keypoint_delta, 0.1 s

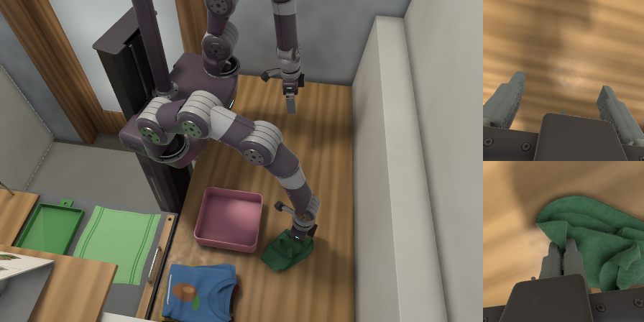R 182 1134 452, 1 100 -1, -44 0 -90, 8. L 182 954 912, 18 98 -4, -18 -1 -98, 92. Base. Camera 1957, -1 83 56, 100 1 0

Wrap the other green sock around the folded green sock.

R498491498499500495501500504 L500500500 B500500500
